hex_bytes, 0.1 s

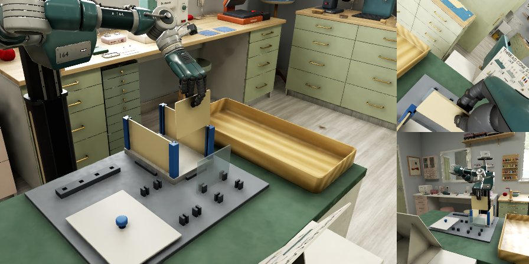R -2 403 925, 4 100 -3, 71 -5 -70, 0, tips 15 39 124, 23 54 125, 7 54 125, -10 43 56, -22 42 51. Base. Camera 650, 1 47 88, 100 -3 0

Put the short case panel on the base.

7FE7FE81C80D7F180EFFF800800800800800800800800800800800800800800800800800800
